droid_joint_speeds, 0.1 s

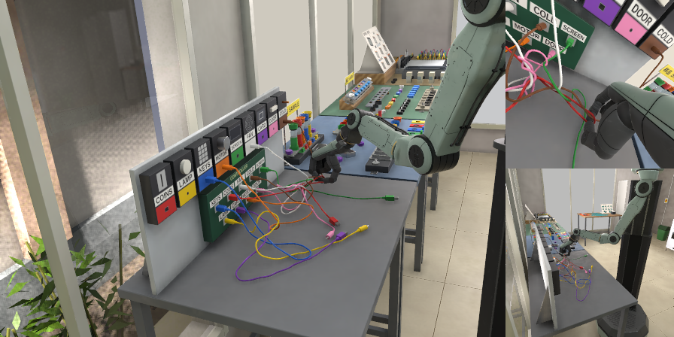R joints 89 18 78 21 -66 -30, 177 -597 891, 6 4 -100, 48 -88 0, 0, tips 23 46 129, 27 62 131, 8 54 75, -14 51 67. Torso joints 778. Base. Camera 825 767 1550, -26 -89 -36, -95 31 -8

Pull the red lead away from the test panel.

[0.05, 0.02, -0.01, 0.02, -0.03, -0.04, 1.00, 0.000, 0.000, 0.000, 0.000, 0.000, 0.000, 0.000, 0.000, 0.000, 0.000, 0.000, 0.000, 0.000, 0.000, 0.000, 0.00]
